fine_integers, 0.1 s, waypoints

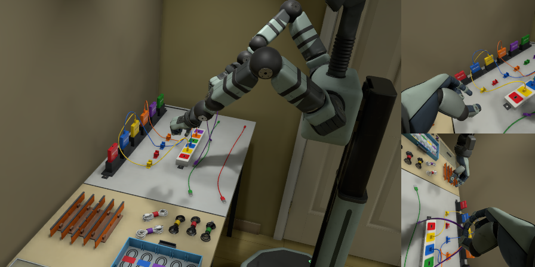R 489 -54 296, 20 -9 -98, 75 66 9, 0, tips 16 34 91, 18 44 92, 5 38 53, -9 36 47. L 557 155 223, -1 -45 -89, -100 0 1, 13, tips 13 -21 104, 13 -58 105, 5 -37 63, -8 -34 56. Base. Camera 216 1481 945, 18 -87 -46, -96 -25 10
48882,-5429,29624,12098,26578,-52,0,1643,3360,9085,1848,4421,9211,521,3755,5254,-855,3595,4697,55730,15531,22332,19555,-19528,4594,1329,1258,-2123,10424,1250,-5765,10547,518,-3659,6264,-838,-3351,5563,0,0,0

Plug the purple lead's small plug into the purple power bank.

49846,-5459,36022,7743,27597,-46,8,1568,4003,8735,1727,3816,8839,522,3757,5245,-853,3598,4689,55678,15566,22299,19496,-19593,4531,1356,1238,-2023,10487,1213,-5783,10577,509,-3601,6222,-837,-3339,5609,-37,3,3
